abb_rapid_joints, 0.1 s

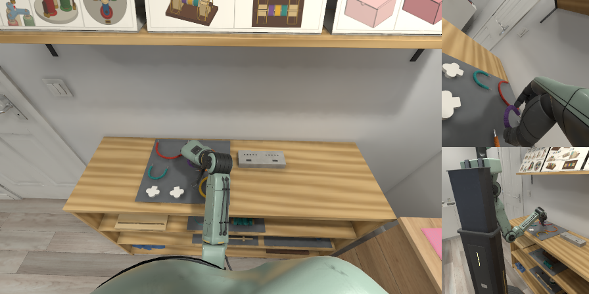R joints 43 9 113 32 -76 -48, 564 -285 95, 31 -18 -93, 95 14 29, 33, tips 19 20 148, 19 91 150, 8 53 83, -14 50 74. Torso joints 631. Base. Head -40 49. Camera 90 -49 788, 50 -42 -76, -64 -77 0
MoveAbsJ [43.2,8.8,113.1,32.2,-76.4,-48.3], vmax, fine, tool0;
g_MoveTo 32.8;
Set_thumb [18.8,20.1,148.3];
Set_index [19.2,91.4,149.8];
Set_middle [8.3,52.6,83.3];
Set_ring [-13.6,49.6,73.7];
Set_torso [631.2];
Set_base [0.0,0.0,0.0];
Set_head [-39.5,49.3];

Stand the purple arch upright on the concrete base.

MoveAbsJ [45.0,6.7,115.1,28.0,-70.6,-37.3], vmax, fine, tool0;
g_MoveTo 18.1;
Set_thumb [19.4,26.7,147.6];
Set_index [20.1,84.3,149.0];
Set_ring [-13.6,49.1,74.4];
